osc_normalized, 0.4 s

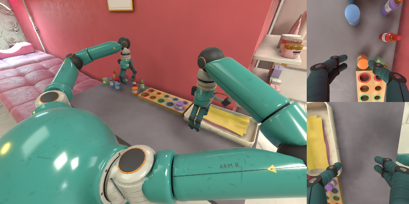R 426 -261 143, 9 -1 -100, -100 0 -9, 79, tips 0 -49 146, 12 47 146, -12 47 147. L 568 285 103, 0 -1 -100, 100 -9 0, 50, tips 0 34 146, 12 -33 147, -12 -33 147. Base. Camera -10 -379 503, 65 52 -55, 61 -79 -2

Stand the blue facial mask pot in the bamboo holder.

[0.000, 0.000, 0.000, 0.000, 0.000, 0.000, -0.25, 0.000, 0.000, 0.000, 0.000, 0.000, 0.000, 0.000, 0.000, 0.000, -0.033, 0.431, -0.004, 0.000, 0.000, 0.000, 0.21, 0.000, 0.000, 0.000, 0.000, 0.000, 0.000, 0.000, 0.000, 0.000, 0.000, 0.000, 0.000]
